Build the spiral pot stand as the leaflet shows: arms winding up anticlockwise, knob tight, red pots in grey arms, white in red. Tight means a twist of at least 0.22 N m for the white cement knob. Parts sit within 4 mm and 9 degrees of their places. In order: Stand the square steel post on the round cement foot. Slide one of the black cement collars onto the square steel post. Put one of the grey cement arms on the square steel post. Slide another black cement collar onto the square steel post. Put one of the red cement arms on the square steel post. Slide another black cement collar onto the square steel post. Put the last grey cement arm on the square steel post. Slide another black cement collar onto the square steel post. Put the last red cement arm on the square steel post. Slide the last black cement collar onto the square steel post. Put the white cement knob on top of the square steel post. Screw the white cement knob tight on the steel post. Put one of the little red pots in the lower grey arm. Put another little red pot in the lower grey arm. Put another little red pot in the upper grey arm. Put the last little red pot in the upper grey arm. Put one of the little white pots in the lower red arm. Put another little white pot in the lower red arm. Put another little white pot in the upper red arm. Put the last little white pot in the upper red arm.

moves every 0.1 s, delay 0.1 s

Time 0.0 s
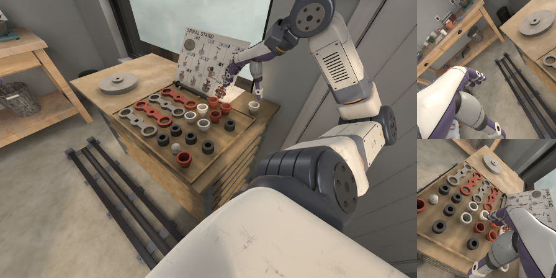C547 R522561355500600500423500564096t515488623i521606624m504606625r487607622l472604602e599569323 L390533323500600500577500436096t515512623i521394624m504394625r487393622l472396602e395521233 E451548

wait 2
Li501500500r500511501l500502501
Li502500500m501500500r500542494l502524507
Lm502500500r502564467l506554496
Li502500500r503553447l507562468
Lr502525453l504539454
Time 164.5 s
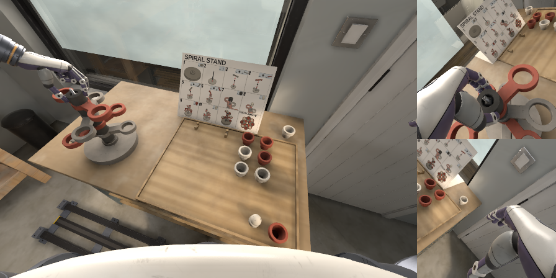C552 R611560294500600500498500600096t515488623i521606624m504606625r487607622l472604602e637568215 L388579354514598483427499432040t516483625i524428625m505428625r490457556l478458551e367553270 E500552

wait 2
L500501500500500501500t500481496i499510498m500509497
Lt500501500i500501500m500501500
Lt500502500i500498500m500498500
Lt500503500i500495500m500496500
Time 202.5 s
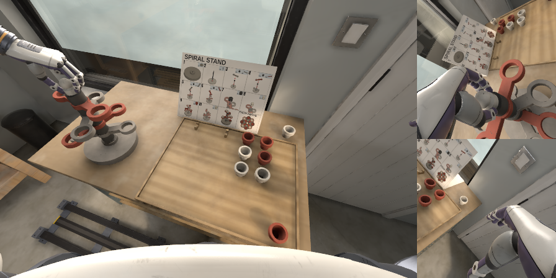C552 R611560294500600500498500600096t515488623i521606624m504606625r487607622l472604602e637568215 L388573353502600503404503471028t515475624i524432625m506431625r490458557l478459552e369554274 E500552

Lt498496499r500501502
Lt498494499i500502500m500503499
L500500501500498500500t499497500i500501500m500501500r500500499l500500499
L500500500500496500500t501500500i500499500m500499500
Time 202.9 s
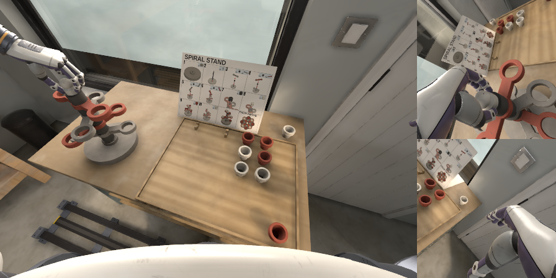C552 R611560294500600500498500600096t515488623i521606624m504606625r487607622l472604602e637568215 L388573354502600502404503472028t515475624i524432625m506431625r490458559l479459554e369553274 E500552

L500501500500483499500t500502500i500498500m500498500
L500501500499464499500t500504500i500495500m500496500e483498467
L499501500498447499500t500504500
L499499499499441499500t500503500
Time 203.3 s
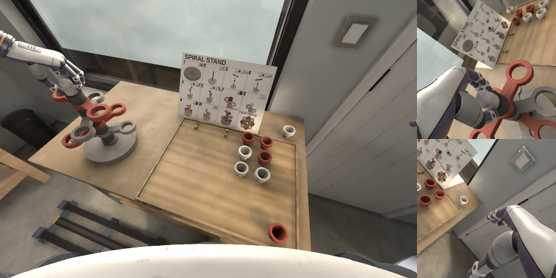C552 R611560294500600500498500600096t515488623i521606624m504606625r487607622l472604602e637568215 L388573354502600502417502444035t515478624i524429625m506428625r490458558l478459553e366554268 E500552

L500499499499440498500i500498500r500501502l500501502
L501499500500441498500m500499500r500503503l501502503
L501500501499441498500r500501506l501501505
L501500501499440499500
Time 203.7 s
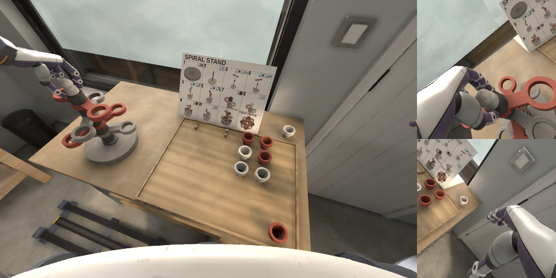C552 R611560294500600500498500600096t515488623i521606624m504606625r487607622l472604602e637568215 L388573354503600501479502402039t515480624i524426625m506426625r490460560l479461555e361552255 E500552

L500500501499439499500l500500503
L500500501499439499500r500500502e510499530
L500499501499449499500r500500502l500500502
L501499501499469500500l500500501
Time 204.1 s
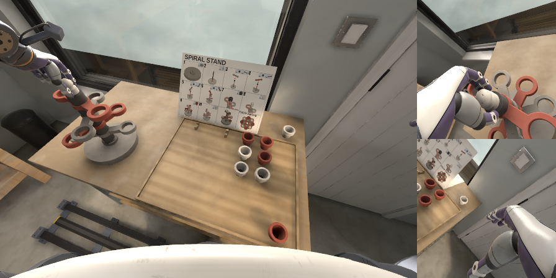C552 R611560294500600500498500600096t515488623i521606624m504606625r487607622l472604602e637568215 L388573354504600502554500416040t515480624i524426625m506426625r490460565l479461558e363552260 E500552

L500500500r500500501
L500500499499498500500
L499500499
Lt500495500i500505500m500505500
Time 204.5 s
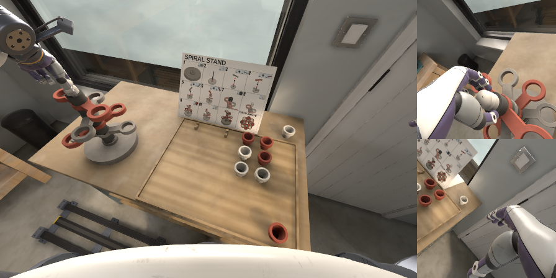C552 R611560294500600500498500600096t515488623i521606624m504606625r487607622l472604602e637568215 L388573354503600503568500427040t515480624i524426625m506426625r490460566l478461559e365552265 E500552

hold
L500501500500502500500t500495500i500505500m500505500
L500500500500503500500i500501500m500501500
L499500500500507500500t501490498i499504499m500503499r500500498l501500499
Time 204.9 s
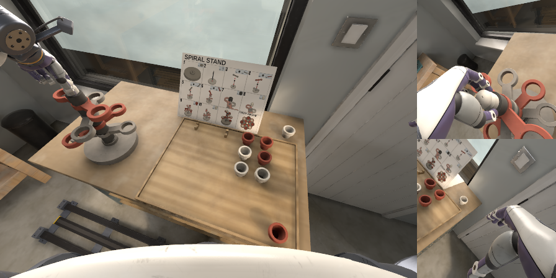C552 R611560294500600500498500600096t515488623i521606624m504606625r487607622l472604602e637568215 L388573354503600502567500426031t515477625i524431625m506430625r490460566l478461559e364552265 E500552

L500501500500524501500t501486496i499506498m500505498r500500497l501500497
L500501500501544501500t500490498i499504499m500503499
L500500499502557501500t500490498i500505499m500503499r500500497
L499500500502561501500t500489497i499506498m500504498r500500497l500500498
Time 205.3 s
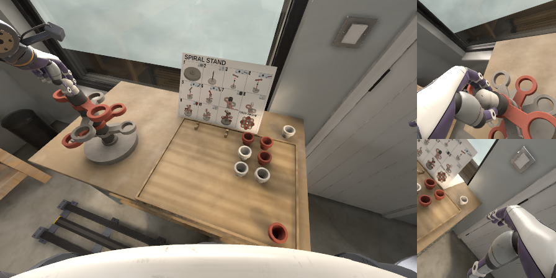C552 R611560294500600500498500600096t515488623i521606624m504606625r487607622l472604602e637568215 L388573354503600501526500403028t516474624i523431625m506431625r490460563l479461557e362552257 E500552

L500500501502560501500t500486496i499508498m500506498l501500498
L500500501502559501500t500485496i499510498m500508498r500500497l500499498e500500503
L500500501502559500500t500484496l500499498
L500500501502560500500t500483496i499510498m500508498r500499497l500500498
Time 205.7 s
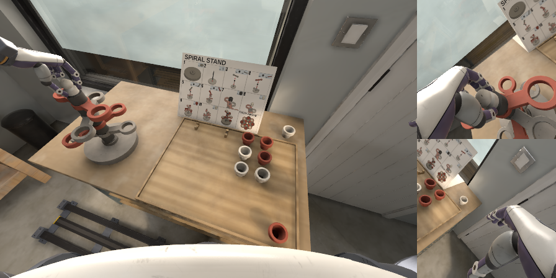C552 R611560294500600500498500600096t515488623i521606624m504606625r487607622l472604602e637568215 L388573353502600501460502408028t516474624i524431625m506432625r490460560l479460554e361552255 E500552

L501500501502562501500t500484496l500499498
L501500500502563501500t499486497i499508498m500507498r500499498l500499498
L501500500502550501500t499488497i499507498m500505498
L501500500501527500500t499490498i499506499r499499499l500499499
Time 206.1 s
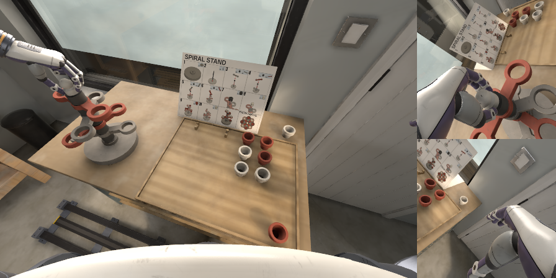C552 R611560294500600500498500600096t515488623i521606624m504606625r487607622l472604602e637567215 L388573354502600502407503464028t515474624i524432625m506432625r490459557l478459552e367553269 E500552

Lt499491498i500504499m500503499
Lt499492498r499499499
Lr500499499
Lt500493499m501503499
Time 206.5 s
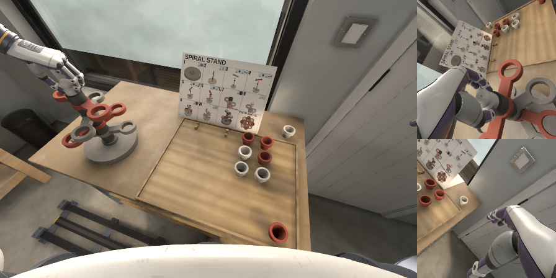C552 R611560294500600500498500600096t515488623i521606624m504606625r487607622l472604602e637568215 L388573354503600503403503477028t515475624i524432625m506432625r490458556l478458551e370553276 E500552

Lt500495499i499503499m500502499
L501500500500497500500t500498500i500501500m500501500
L500500500500491500500t500501500i500498500m499498500
L500500500499473500500t500503500i500496500m500496500e486499475
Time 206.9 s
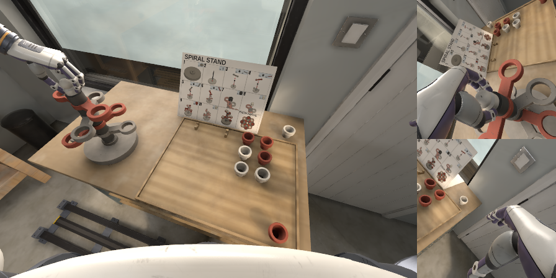C552 R611560294500600500498500600096t515488623i521606624m504606625r487607622l472604602e637568215 L388573354503600502403503475030t515476624i524432625m506432625r490457556l478458551e370553275 E500552

L499500500499457499500t500504500i500495500m500495500
L500500499499446499500
L500500499499444498500m500497500r500501501l500500501
L500500499499443498500t501501500i500499500r500500503l501502503
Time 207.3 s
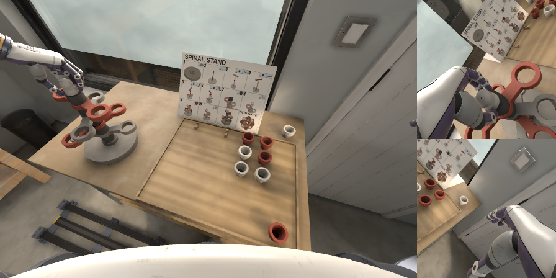C552 R611560294500600500498500600096t515488623i521606624m504606625r487607622l472604602e637568215 L388573354502600502430502428038t514480624i524427625m506427625r490457556l478458551e364553264 E500552

L500500500499444498500r500501504l500501503
L501500500499445499500r500502507l501502505
L501500501499444499500m501500500r500500504l500501503
L501500501499444499500r500500504e503496514
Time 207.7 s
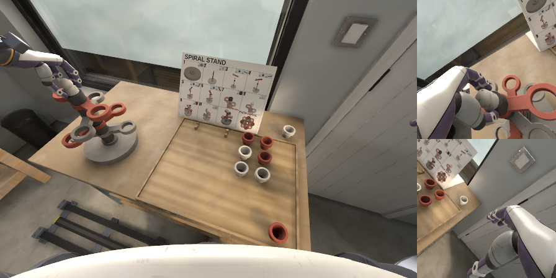C552 R611560294500600500498500600096t515488623i521606624m504606625r487607622l472604602e637568215 L388573353503600501495501400040t515481624i524426625m506426625r490459562l478460556e361552254 E500552

L500500501499443499500r500500502l500500502
L500499501499443499500r500501503
L500500500499448499500
L500499500499466500500l501500501
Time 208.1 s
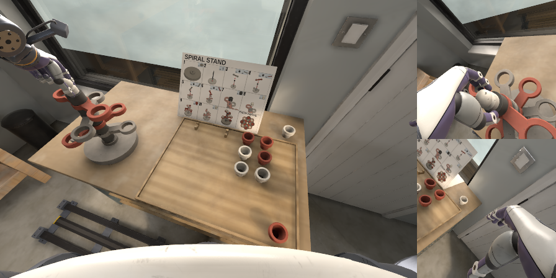C552 R611560294500600500498500600096t515488623i521606624m504606625r487607622l472604602e637567215 L388573354503600503569500428040t515481624i524426625m507426625r490460566l478460558e365551265 E500552

L500500500499485500500l501500501
hold
hold
L500500500499500500500
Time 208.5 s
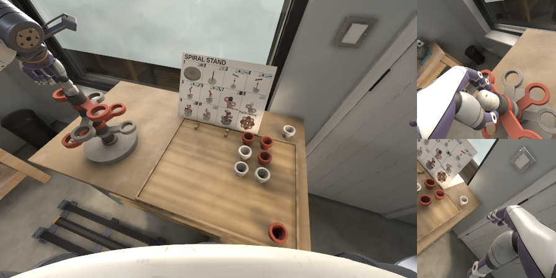C552 R611560294500600500498500600096t515488623i521606624m504606625r487607622l472604602e637568215 L388573354503600503578500438040t515481624i524426625m507426625r490460566l479461559e366551269 E500552

hold
Lt500495500i500504500m500505500
L500500499500501500500
L500500499500502500500t500495500i500504500m500505500
